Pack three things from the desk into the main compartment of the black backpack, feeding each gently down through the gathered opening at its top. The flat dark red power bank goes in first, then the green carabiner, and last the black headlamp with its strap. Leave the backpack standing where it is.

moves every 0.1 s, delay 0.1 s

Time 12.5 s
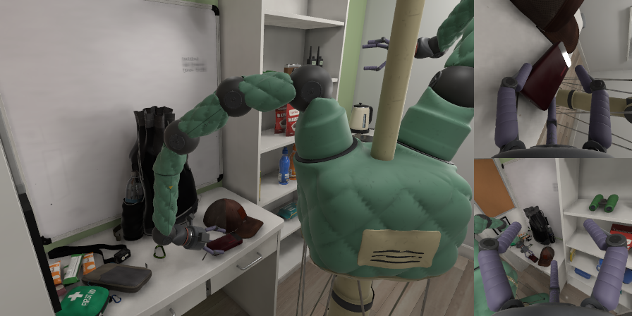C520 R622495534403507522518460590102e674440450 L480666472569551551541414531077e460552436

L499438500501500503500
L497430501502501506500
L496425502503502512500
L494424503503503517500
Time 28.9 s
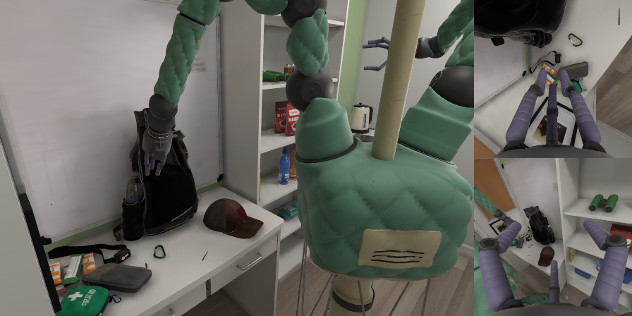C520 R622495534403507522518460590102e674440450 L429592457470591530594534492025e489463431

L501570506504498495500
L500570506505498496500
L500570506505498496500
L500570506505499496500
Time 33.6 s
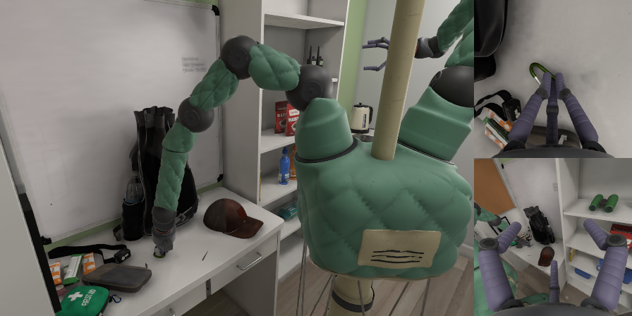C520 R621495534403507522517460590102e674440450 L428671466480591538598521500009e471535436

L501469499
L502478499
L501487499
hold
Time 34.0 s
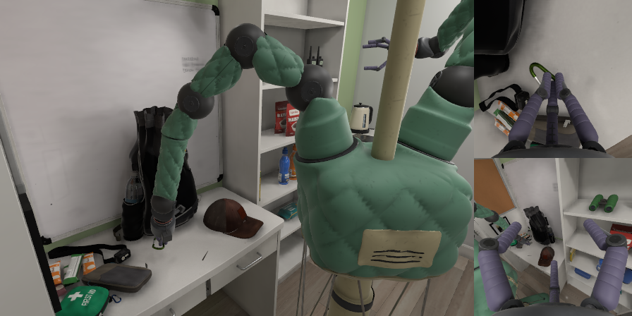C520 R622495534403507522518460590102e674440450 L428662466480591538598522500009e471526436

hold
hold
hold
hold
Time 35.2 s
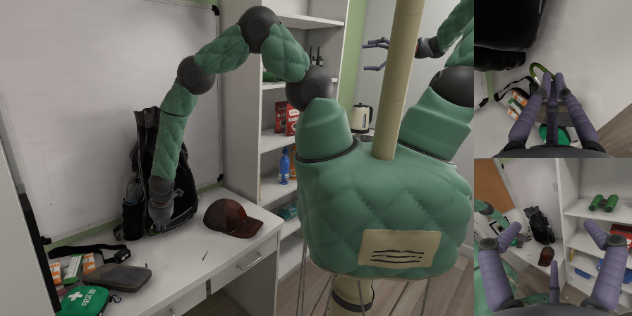C520 R622495534403507522518460590102e674440450 L427643466479591537598522501009e473507436

L501424500498498500500
L501424500498498500500
L501424500498498500500
L501424500498498500500
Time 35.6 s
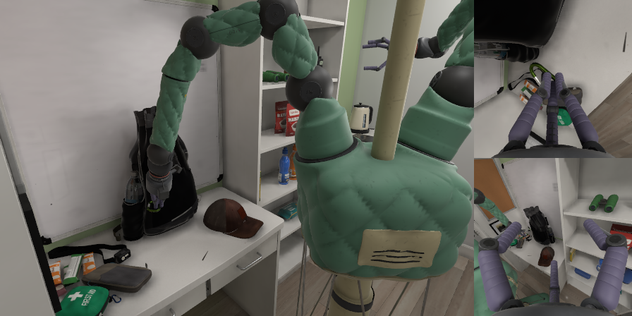C520 R622495534403507522518460590102e674440450 L427619466478591534597523503009e477485436

L501424500498498500500
L501424500498498500500
L501423500498497500500
L501424500497497500500
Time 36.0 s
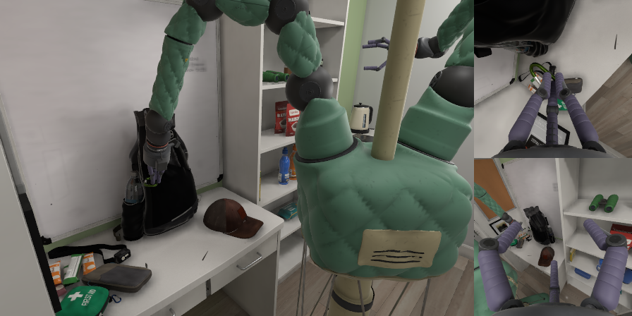C520 R622495534403507522518460590102e674440450 L427596466476592531597523505009e482463435

L501424499497497501500
L501425499
L500424501498498501500
L500424502498498500500
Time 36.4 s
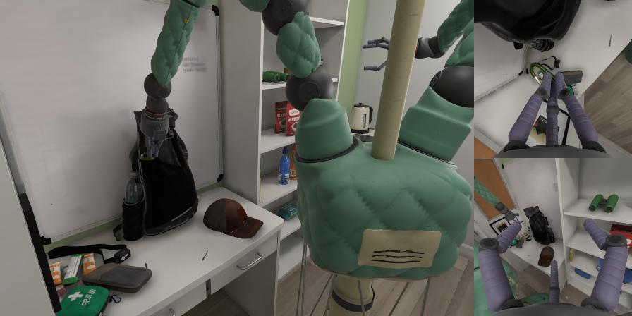C520 R622495534403507522518460590102e674440450 L427569467474592528597525507009e494440433

L499425507497497500500
L499427514497497500500
L498433526497497501500
L496440538497497501500
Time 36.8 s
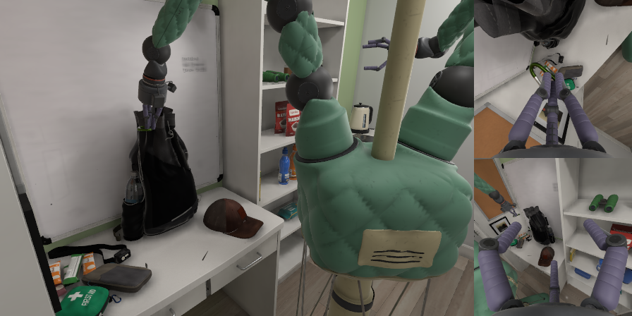C520 R622495534403507522518460590102e674440450 L427545470473593525596525509009e507432430

L495455551498497501500
L494469561498497501500
L494483568
L494493571
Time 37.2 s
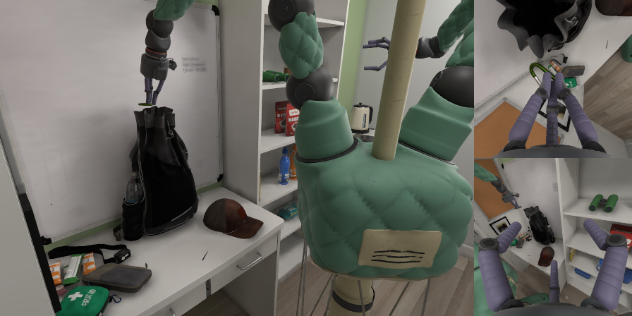C520 R622495534403507522518460590102e674440450 L426532484472593521596526511009e507432431

L495501569500499501500
L496508563
L498520545
L500532526
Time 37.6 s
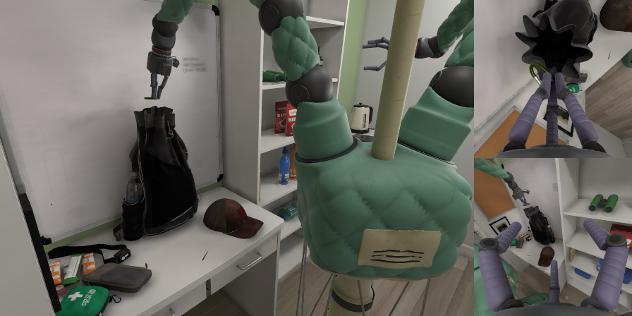C520 R622495534403507522518460590102e674440450 L423532509471594520595527512009e497438443

L500539510
L500541502
L500541499
L500541499
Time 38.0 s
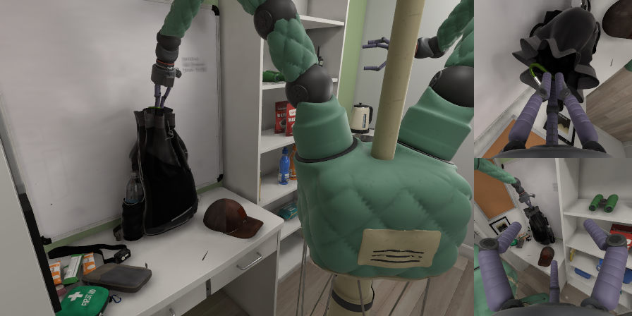C520 R622495534403507522518460590102e674440449 L423543514471593520595527513009e493442446

L500541500
L500540500
L500534499
L500526499500500500518
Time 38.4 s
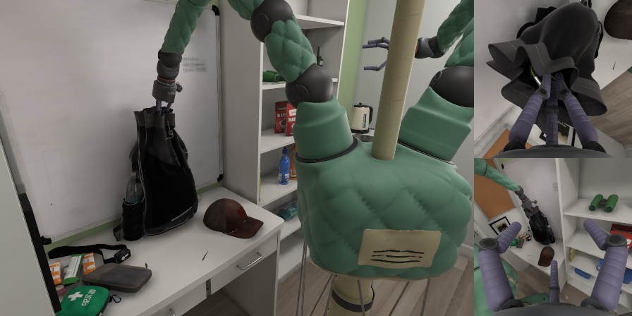C520 R622495534403507522518460590102e674440450 L423557514471593520595527512009e488447451

L500515498
hold
hold
L502499499
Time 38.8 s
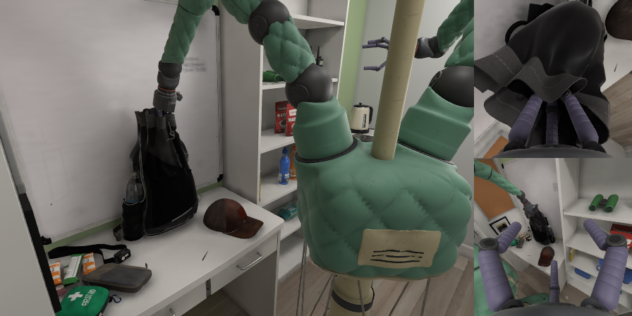C520 R622495534403507522517460590102e674440449 L422564514471594520595527513010e486450453

hold
hold
hold
hold
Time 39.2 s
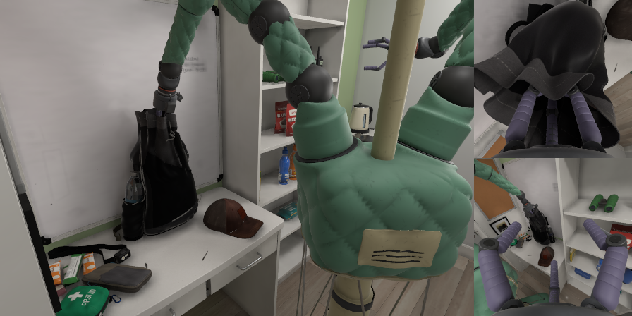C520 R622495534403507522518460590102e674440450 L422564514471594520595527513027e486450453

hold
hold
hold
hold
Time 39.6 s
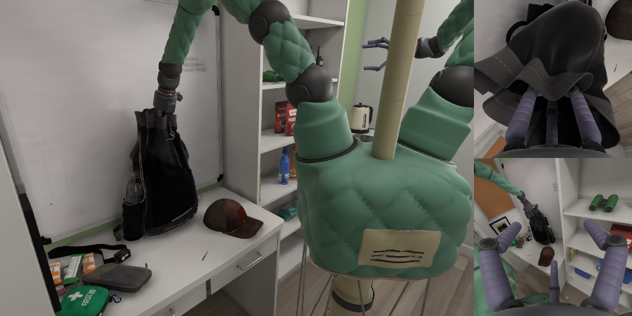C520 R622495534403507522518460590102e674440450 L422564514471594520595527512027e486450453

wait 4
L501492498
L502484498
L504470497
L506458496
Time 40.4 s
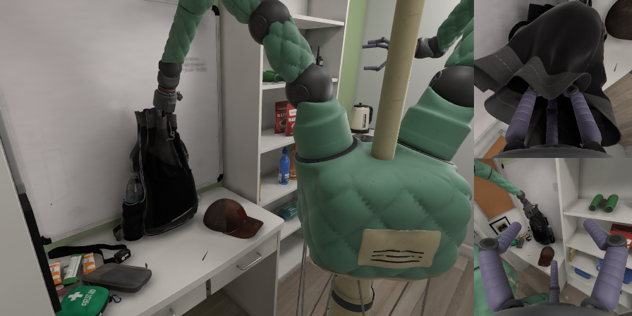C520 R622495534403507522518460590102e674440450 L422563514471594520595527512027e486450452

L507447495
L506440493
L504438489
L500442482500500500540
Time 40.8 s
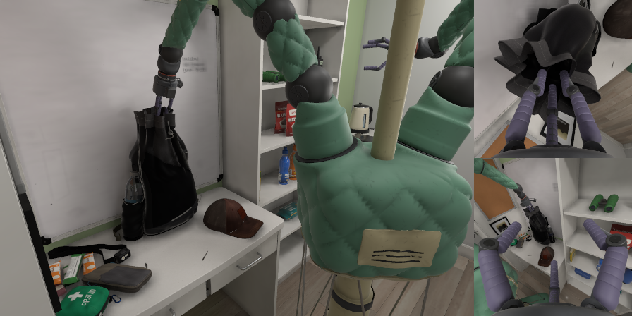C520 R622495534403507522518460590102e674440450 L424546513470593520595528513027e494441445

L492453467500500500540
L483466453500499500540
L475479441500498500540
L471488436500496500533
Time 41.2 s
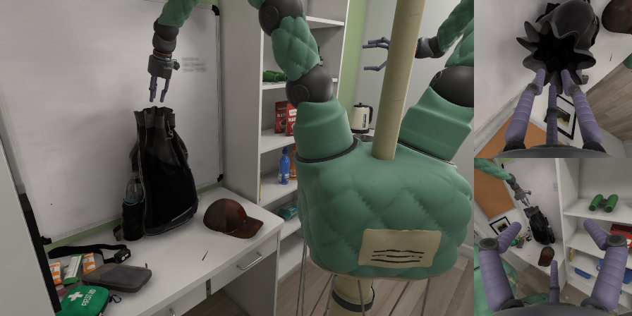C520 R622495534403507522517460590102e674440450 L422533505470593520595528513037e499437440

L469496434500495500500
L470503435500494501500
L471515437500493501500
L474527442500493501500
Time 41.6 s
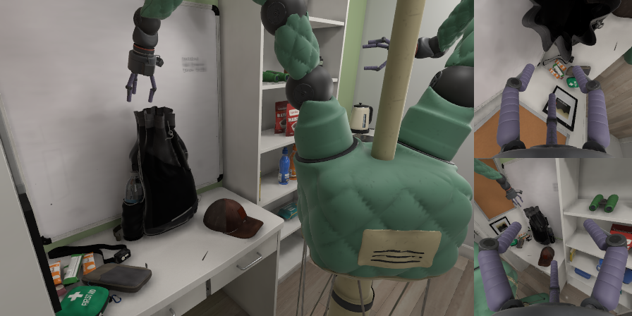C520 R622495534403507522518460590102e674440450 L411531482469593519594528518070e499436434

L479542449500493501500
L482552458500493501500
L487561467500493501500
L491566475500493501500
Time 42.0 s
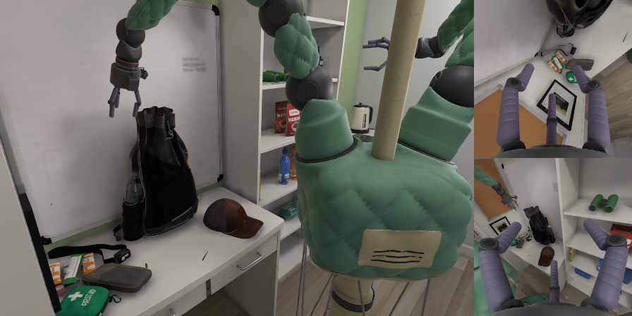C520 R622495534403507522518460590102e674440450 L404542468467593518593528524070e495439433

L495568482500493502500
L497570486500493502500
L499570488500493502500
L499571489501494502500
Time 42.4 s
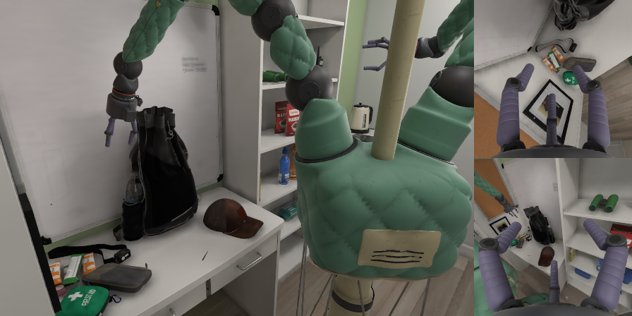C520 R622495534403507522517460590102e674440450 L401567460465593515590529532070e481450435

L499570489501494502500
L499570489501494502500
L499564490500494501500
L499558492500494501500
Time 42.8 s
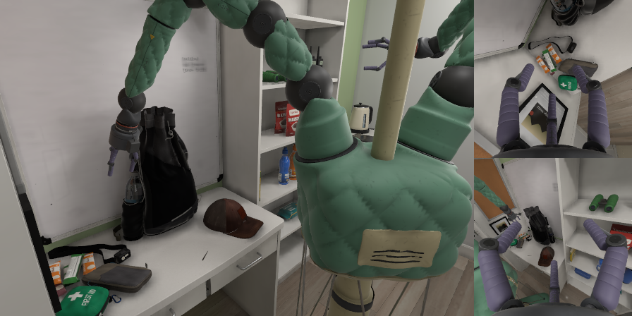C520 R622495534403507522517460590102e674440450 L400587457463592513588530538070e473460436

Re499500501 L499554493501495501500e484546503
Re499500501 L500556493501495502500e493554502
Re500500502 L501560493501495502500e499561501
Re500500502 L502565493501494502500e500566501
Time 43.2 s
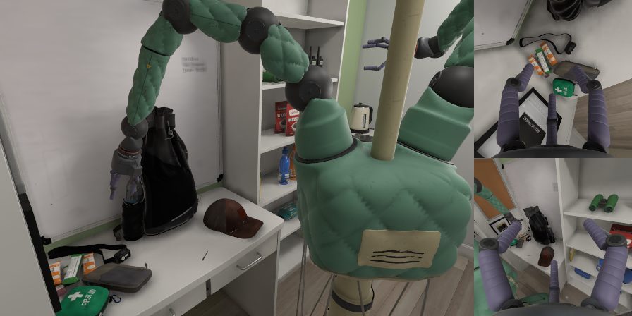C520 R622495534403507522518460590102e674440450 L399606455462592511585530543070e466475437

L501568495501494502500e499570502
Re499502500 L501570497501494502500e500572503
L502570500e501571504
Re499501500 L502565502500497501500e501566504
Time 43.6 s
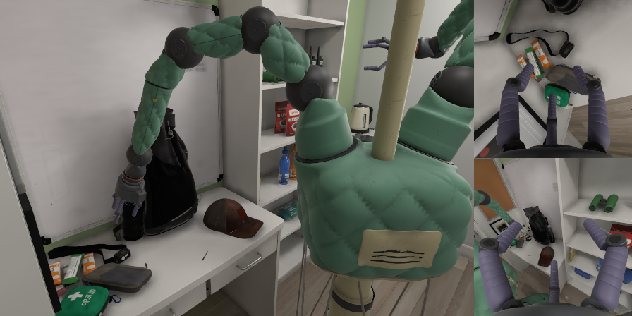C520 R622495534403507522518460590102e674440450 L399628453460591509581531549070e466496438

L503558503e500560505
L503544503e501547504
L503530503e502534503
Re500501501 L502516502501500501500e501519502
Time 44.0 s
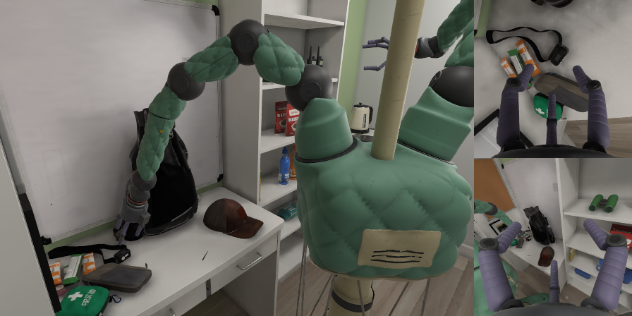C520 R622495534403507522518460590102e674441449 L399648454459591508580532551070e466516439

Le499509501
hold
hold
hold
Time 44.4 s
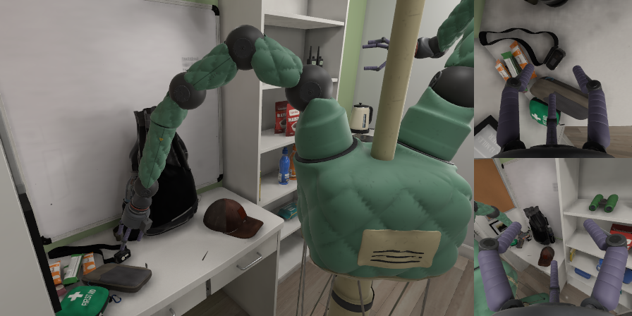C520 R622495534403507522518460590102e674441449 L400652455458591508580532551070e466520439

hold
hold
L499504500
L497511501500499500500
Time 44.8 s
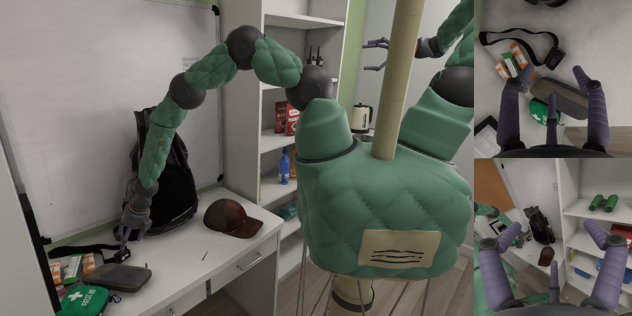C520 R622495534403507522518460590102e674441449 L399652455458591508580532551070e466521439

L493522501
L490529502500498500500
L489532502
L489530502
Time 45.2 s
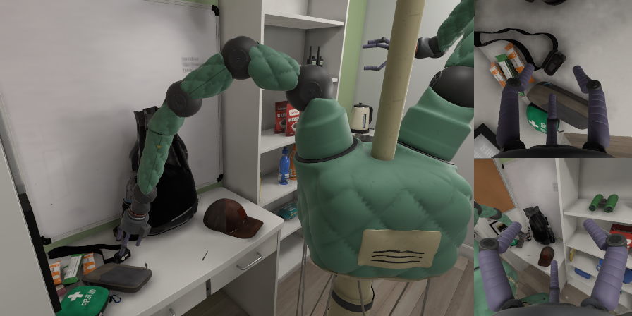C520 R622495534403507522518460590102e673441449 L397660455459591508579532552070e463526440

L491525501
L493520501
L496512500
hold
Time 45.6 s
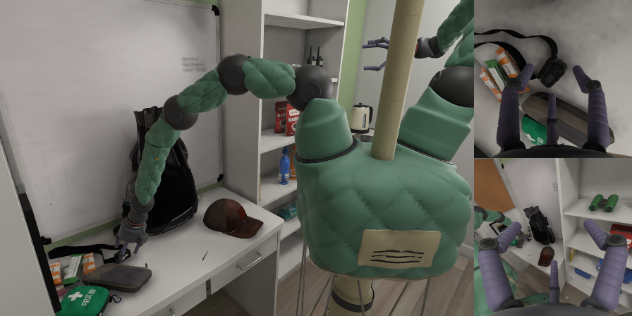C520 R622495534403507522518460590102e674441449 L394669456459591507579532553070e459537441

hold
L501498499501500500460
L501499499501500500460
L501498499500500500460
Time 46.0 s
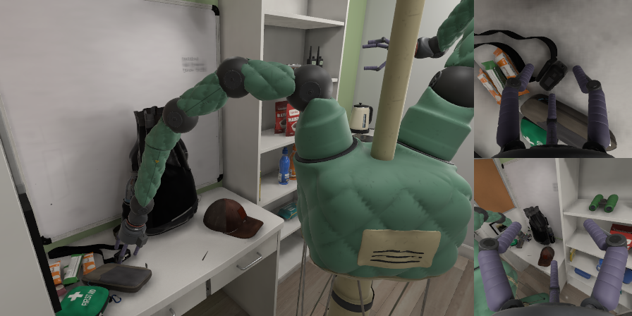C520 R622495534403507522518460590102e674441449 L394670456459591508579531553070e459537441

L501498499500500500460
L501498499500500500460
L502499499500500500490
L502499498500500500490
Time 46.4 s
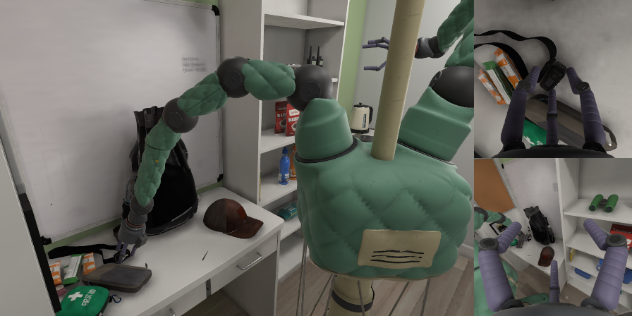C520 R622495534403507522518460590102e674441449 L393669456459591508579531553050e460537441

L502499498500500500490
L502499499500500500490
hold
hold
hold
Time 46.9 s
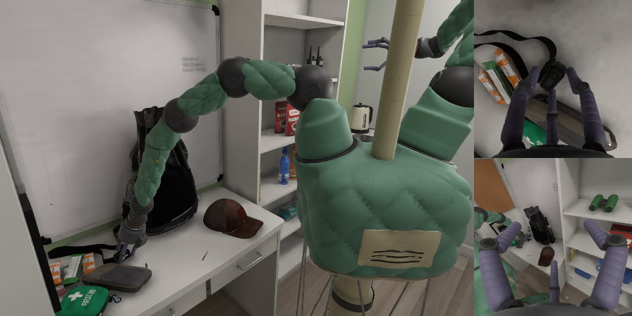C520 R622495534403507522518460590102e673441449 L393669456459591508579532553050e460537441

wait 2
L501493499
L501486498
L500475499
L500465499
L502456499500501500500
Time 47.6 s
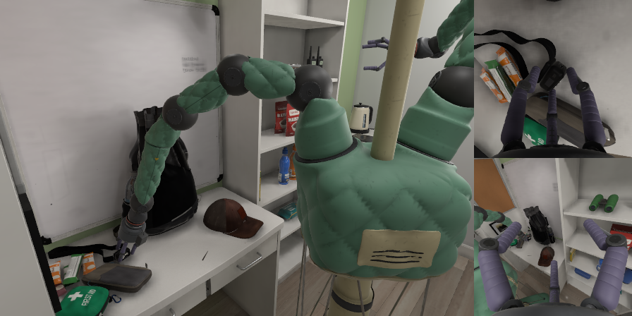C520 R622495534403507522517460590102e674441449 L393667456459591508579532553050e459534441

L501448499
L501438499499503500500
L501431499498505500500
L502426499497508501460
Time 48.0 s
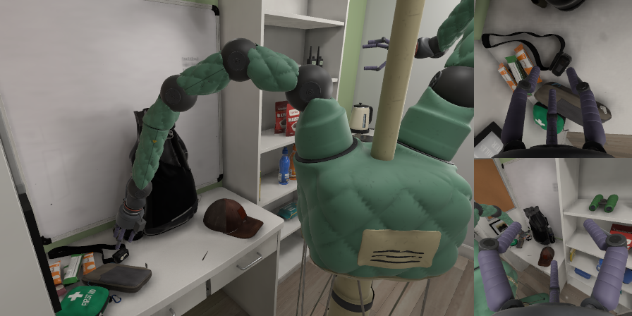C520 R622495534403507522518460590102e674441449 L393649456458590508580532551041e459514441

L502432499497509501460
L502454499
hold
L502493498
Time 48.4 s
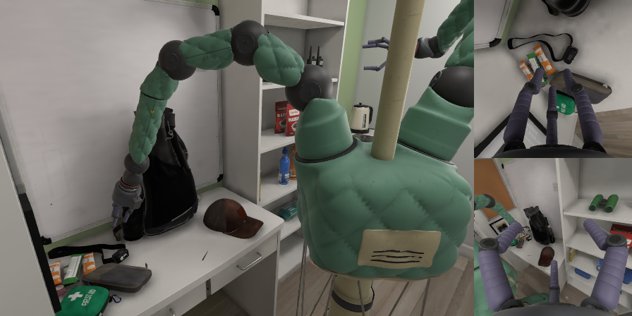C520 R622495534403507522518460590102e674441449 L393630457458590509583535544031e461499440

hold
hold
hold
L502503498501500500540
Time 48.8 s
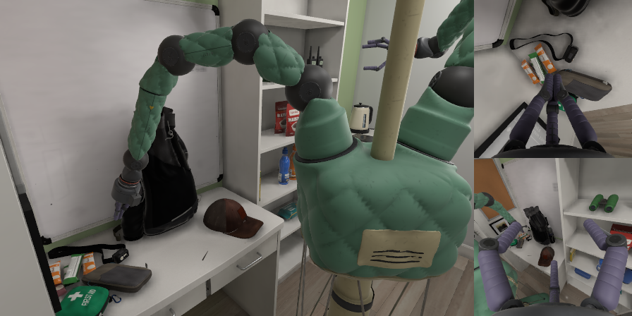C520 R621495534403507522517460590102e674441449 L393629457458590509583534543002e461498440

L502510498501499499540
L503523496503497497540
L504535495504494494540
L504547494506492492540
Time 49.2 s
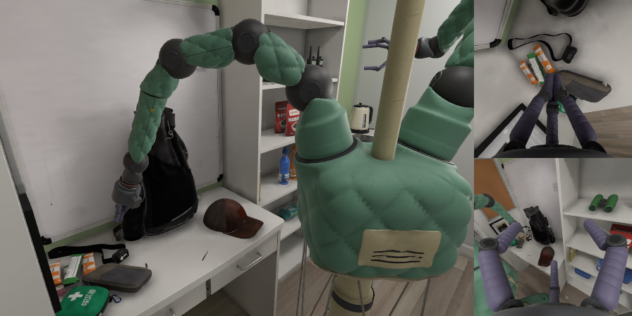C520 R622495534403507522518460590102e674441449 L394632456459591509583533544002e461501440

L504555494507490490540
L502556496507491491540
L499554498506492493524
L496547501
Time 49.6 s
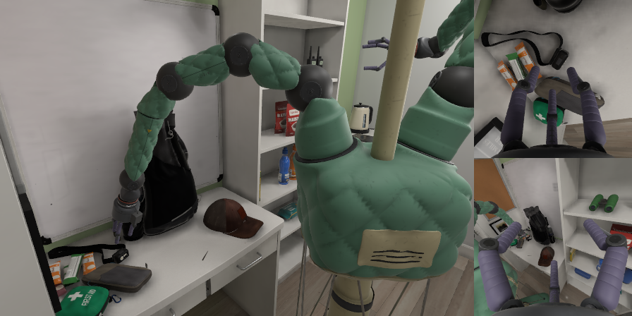C520 R622495534403507522517460590102e673441449 L395649455467594512581521554061e458516438

L493541502
L493533503
L493528503
L495522503
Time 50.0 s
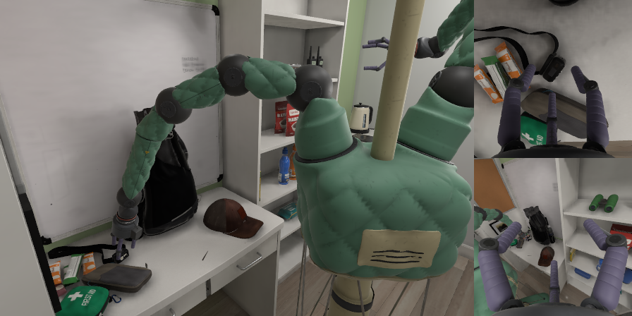C520 R622495534403507522518460590102e674441449 L393664455470595514580516558065e456532438

L496517502
L498511501500500500500
hold
hold
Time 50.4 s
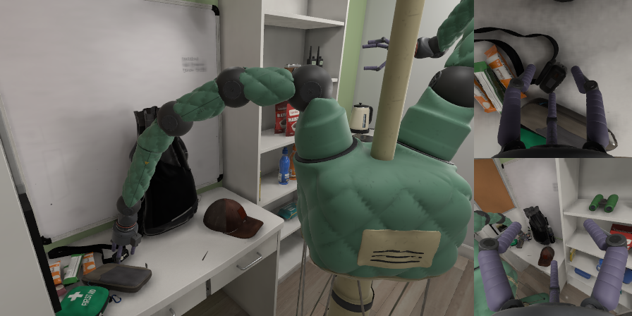C520 R622495534403507522518460590102e674441449 L391671456470595514580517558065e456540439

L501498499500500500460
L501498499500500500460
L501498499500500500460
hold
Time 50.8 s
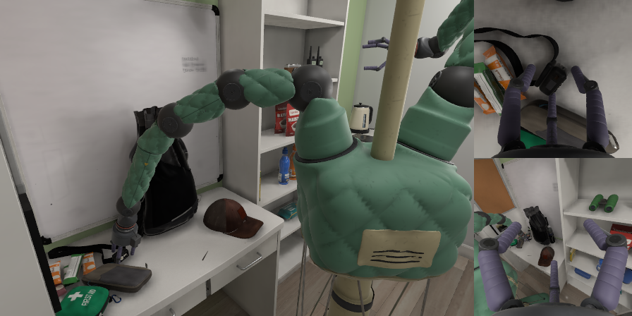C520 R622495534403507522518460590102e674441449 L391671456471595513580516558065e456541439

hold
L501498499501500500460
L501498498501500500490
L501498498500500500490
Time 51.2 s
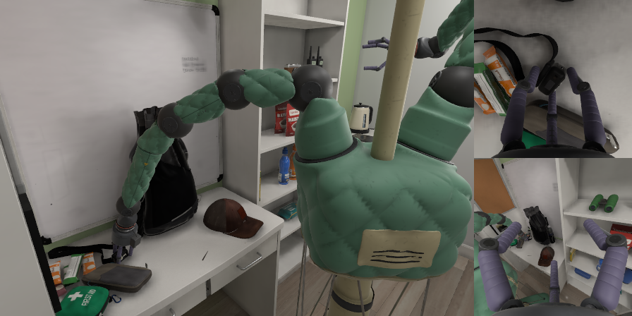C520 R622495534403507522518460590102e674441449 L391671456471595514580516558051e456541439

L501498499500500500490
hold
hold
hold
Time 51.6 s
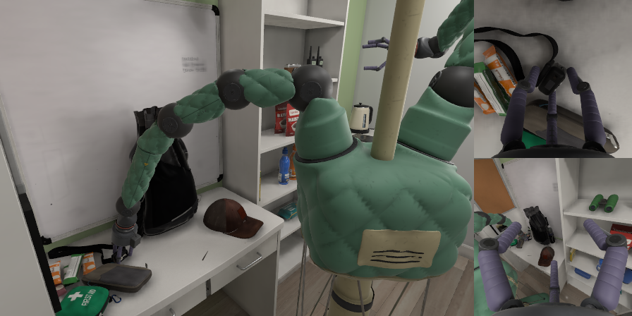C520 R622495534403507522518460590102e674441449 L391671456471595514580516558051e456541439

L501498499
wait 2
L501492499
L501486499
L501475499
L501467499
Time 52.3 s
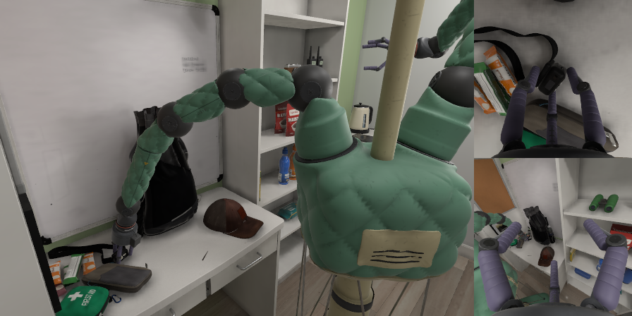C520 R622495534403507522518460590102e674441449 L391670456471595514580516558051e456539439

L501456499500501501500
L501448499
L501438499500503501500
L501430499499505501500
